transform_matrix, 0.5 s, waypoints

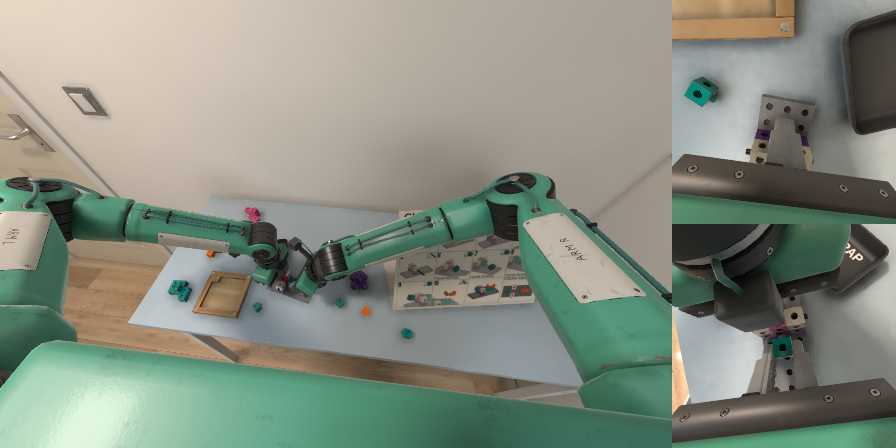R 442 163 828, 9 57 -82, 97 -23 -6, 19. L 453 224 805, 1 0 -100, 98 -21 1, 0. Base. Head 6 50. Camera 132 10 1486, 64 7 -77, 11 -99 0
right matrix: 0.218 0.972 0.087 0.442 0.788 -0.228 0.572 0.163 0.576 -0.056 -0.816 0.828; gripper: 0.019
left matrix: 0.212 0.977 0.009 0.453 0.977 -0.212 0.000 0.224 0.002 0.009 -1.000 0.805; gripper: 0.000
base: 0.000 0.000 0.000
head: 0.110 0.873

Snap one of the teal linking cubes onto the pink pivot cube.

right matrix: 0.218 0.972 0.087 0.442 0.788 -0.228 0.572 0.164 0.576 -0.056 -0.816 0.828; gripper: 0.000
left matrix: 0.212 0.977 0.009 0.453 0.977 -0.212 -0.001 0.224 0.001 0.009 -1.000 0.801
